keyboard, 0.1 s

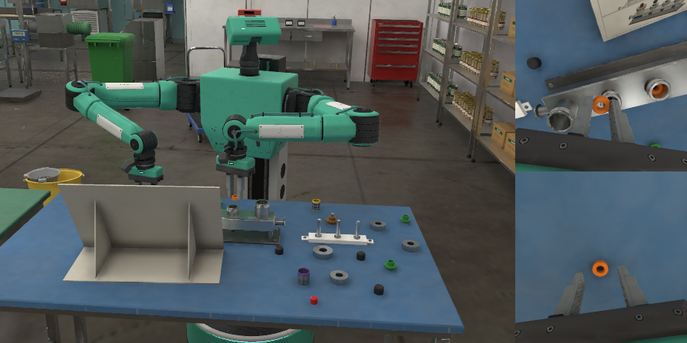R -369 751 1752, 1 100 0, -93 1 35, 46. L -56 641 1545, 0 100 -1, -86 1 51, 23. Base. Camera 1634, 1 34 94, 100 -2 0

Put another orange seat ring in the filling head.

L> a1 f4 w6 x13
